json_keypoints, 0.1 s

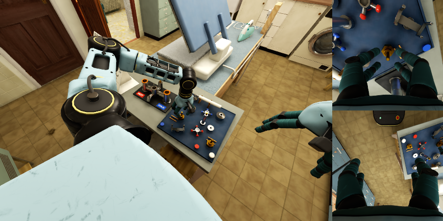R 411 -18 332, 0 0 -100, 0 100 0, 112, tips 19 -66 131, 19 66 131, -19 66 131, -19 -66 131. L 403 337 75, 0 0 -100, -95 30 0, 31, tips 19 23 131, 19 -23 131, -19 -24 131, -19 24 131. Base. Head 54 53. Camera 97 61 634, 35 48 -80, 81 -59 0
{"right": {"points": [411.3, -18.1, 451.9, 411.1, -84.2, 332.1, 411.0, 47.5, 331.8], "thumb": [18.6, -65.8, 131.2], "index": [18.6, 65.7, 131.2], "middle": [-18.6, 65.7, 131.2], "ring": [-18.6, -65.7, 131.2]}, "left": {"points": [403.1, 337.4, 195.3, 378.5, 345.2, 75.4, 426.8, 329.8, 75.2], "thumb": [18.6, 23.5, 131.1], "index": [18.6, -23.5, 131.0], "middle": [-18.6, -23.9, 131.2], "ring": [-18.6, 23.9, 131.0]}, "base": [0.0, 0.0, 0.000], "head": [0.942, 0.933]}

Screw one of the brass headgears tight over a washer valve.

{"right": {"points": [411.1, -18.0, 452.0, 411.0, -84.0, 332.1, 410.9, 47.7, 331.9]}, "left": {"points": [402.7, 338.1, 184.4, 377.9, 345.9, 64.5, 426.6, 330.5, 64.4], "thumb": [18.6, 23.7, 131.2], "index": [18.6, -23.5, 131.2], "middle": [-18.6, -23.4, 131.4], "ring": [-18.6, 24.0, 131.2]}, "base": [0.0, -0.1, -0.001]}
